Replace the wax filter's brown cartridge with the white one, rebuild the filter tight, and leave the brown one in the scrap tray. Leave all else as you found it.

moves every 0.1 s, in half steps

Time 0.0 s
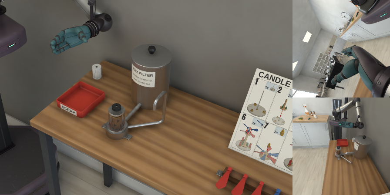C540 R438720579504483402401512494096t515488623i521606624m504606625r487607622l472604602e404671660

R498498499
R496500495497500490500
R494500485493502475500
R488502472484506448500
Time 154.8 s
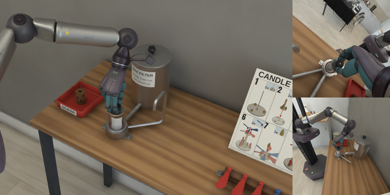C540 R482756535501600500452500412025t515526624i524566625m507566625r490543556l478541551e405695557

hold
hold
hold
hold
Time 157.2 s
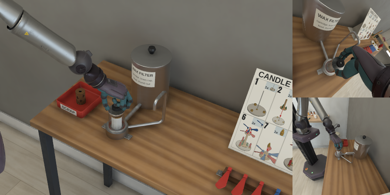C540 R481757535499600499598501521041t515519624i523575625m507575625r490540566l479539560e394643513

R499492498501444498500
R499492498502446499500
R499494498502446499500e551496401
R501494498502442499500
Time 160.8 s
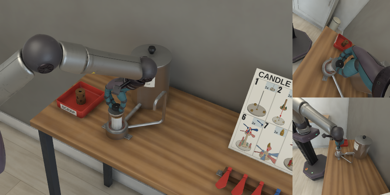C540 R482756535501600500424501565025t515526624i524565625m506566625r490540563l479539557e437663478

R497498497502652499500t502517496i499492498m500492498l500500498
R497498497502652499500t502519495i499492498m500492497r500500497l500500498
R497498497502654499500t502520495l500500498
R497498497500654500500r500501497l500501498
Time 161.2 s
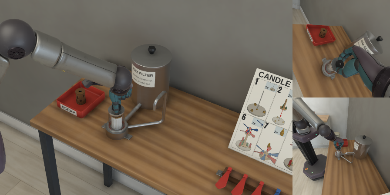C540 R482756535500600500508500600024t514526624i524565625m506565625r490540560l479540554e422650476

R496498495500648500500t503519495l500501498
R496498495499622498500
R497498497499592498500t504518495i498491497m500490496r500501498l500501498
R497498497499570498500
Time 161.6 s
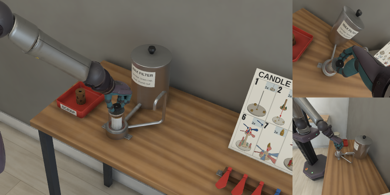C540 R482756535499600500572501570024t514527624i524566626m506567626r490541557l478541552e409642485

R496498499499558498500e452488575
R496498499499554498500i498489497r500502499
R496498499499554498500
R496498499500552500500e441508610
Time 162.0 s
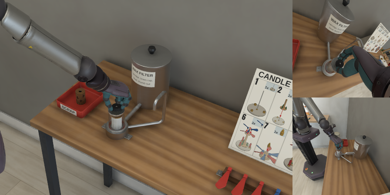C540 R482756535500600501590500543024t516527624i524566626m507566626r490543556l478541551e401641498

R496498499498552501500e438516615
R496498499498552501500
R496498499498554499500e436534615
R496498499498554499500
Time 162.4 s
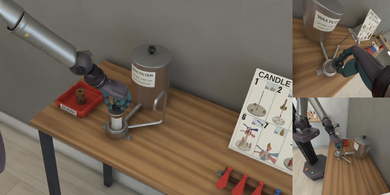C540 R482756535499600501599500514024t516528624i524566626m507566625r490543556l478541551e392644515

R496500499498568501500e429562632
R498498499496588501500
R498498501496606501500e422626667
R496496501496624499500
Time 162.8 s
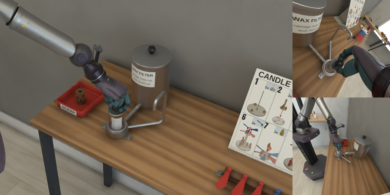C540 R482756535499600501595502470024t517527624i524566626m507566625r490543556l478541551e381656538

R496496501498638499500t500517495
R496496501496648499500
R498498501498650501500
R498498501498652501500
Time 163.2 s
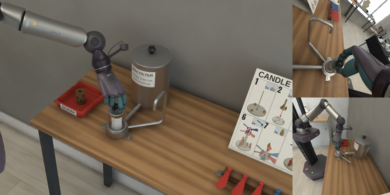C540 R482756535500600501547501412024t515527624i524566626m507566625r490543556l478541551e381680557

R498498499498650501500
R496498499499640502500
R496498499499628502500
R496498499501614502500
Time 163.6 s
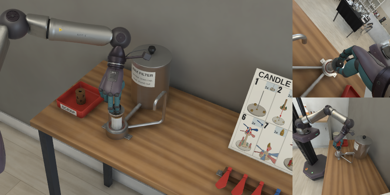C540 R482756535501600500470500405024t513527624i524565625m507566625r490543556l478541551e400691558

R498498499501600502500e594512464
R498498499501584502500
R498498499501568502500
R498498499501544502500t505518495
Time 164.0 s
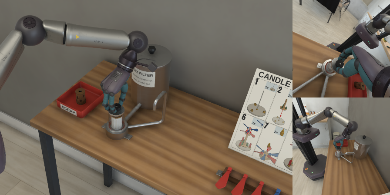C540 R482756535500600499428500431024t513527624i524565625m507566625r490543556l478541551e413693552

hold
hold
hold
Rt507518495
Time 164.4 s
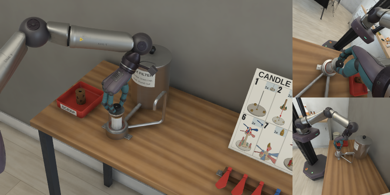C540 R482756535500600499421500438024t513527624i524565625m507566625r490543556l478541551e415693551

hold
Rt505512497i499494498m499493498
Rt501503500i500498500m500498500
R496498499502502499500t499498500i500502500m500502500
Rt500497500i499504500m500504500
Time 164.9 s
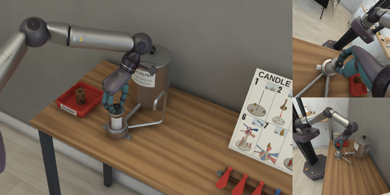C540 R482756535500600500421500439026t513525625i525566626m507567626r490543556l478541551e415693551

R498494499t500494500i499507500m500507500r500499501l500500501
R499476498t501481499i500520499m500517499r500498504l500499503e502482491
R496454495499494498500t502479500i500523500m500521500l501497504e492458486
R489432491498476494500t502484500i500516500r500498506l501498505e466438491
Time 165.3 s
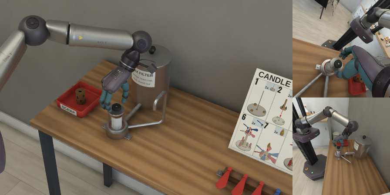C540 R482753535500600500421500439060t514510624i524585626m507583625r490541559l478540553e415690550

R475424484499454488500t501493500r500500504e424426502
R461430480497430482500r500500504e377420513
R452440476496412476500r500500502l500500502
R446446471495402474500r500500502
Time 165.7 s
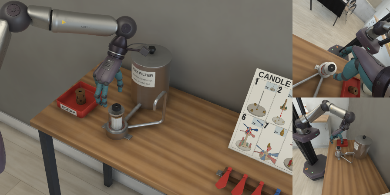C540 R477742533509600501444505417074t515503624i524591626m507591626r490541564l479539557e399678551

R444450470493396473500r500500502l500500502
R443452466493394473500
R443454466493394473500r500499501
R445454467494396472500l501500501
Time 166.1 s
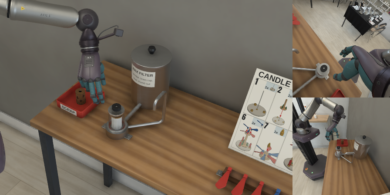C540 R469734529522597507499507400074t515502624i524591626m507591626r490541566l478539559e369663545

R448458469495404474500e352430393
R458466474496420478500e383454408
R468478482496442485500e416472430
R482488488497466490500
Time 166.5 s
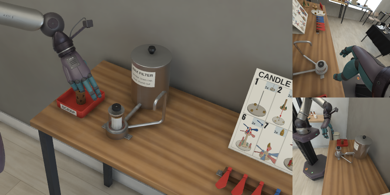C540 R462728525528595516545502411074t515502624i524591626m507591626r490540566l479539560e349653530

R492494494498484494500
hold
hold
hold
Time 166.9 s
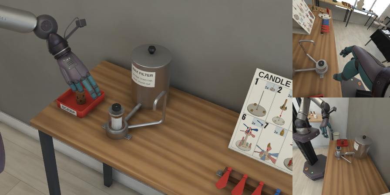C540 R461727525529594518552500414074t515502624i524591626m507591626r490540566l479539560e346652528

hold
hold
hold
hold
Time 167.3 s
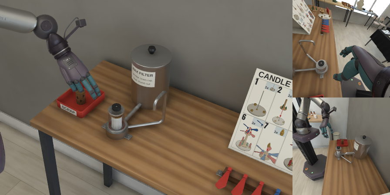C540 R461727525529594518552500414074t515502624i524591626m507591626r490540566l479539560e346652528

hold
hold
hold
hold
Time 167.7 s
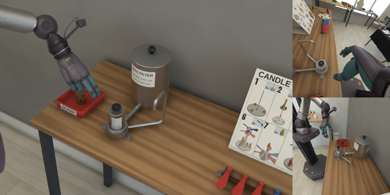C540 R461727525529594518552500414074t515502624i524591626m507591626r490540566l479539560e346652528

done
